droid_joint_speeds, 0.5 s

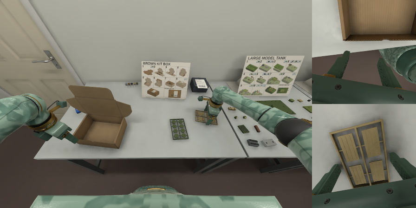R joints 61 40 -70 65 95 -91 -28, 537 -342 818, -1 0 -100, 97 -22 -1, 106. L joints 1 66 1 128 113 -127 59, 326 388 954, 0 0 -100, -34 -94 0, 60. Torso joints 365. Base. Head 0 49. Camera 135 0 1399, 66 0 -75, 0 -100 0

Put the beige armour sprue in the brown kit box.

[-0.01, -0.01, 0.00, -0.02, -0.01, 0.01, -0.01, 0.08, 0.00, 0.00, 0.00, 0.00, 0.00, 0.00, 0.00, 0.46, 0.000, 0.000, 0.000, 0.000, 0.00, 0.00]
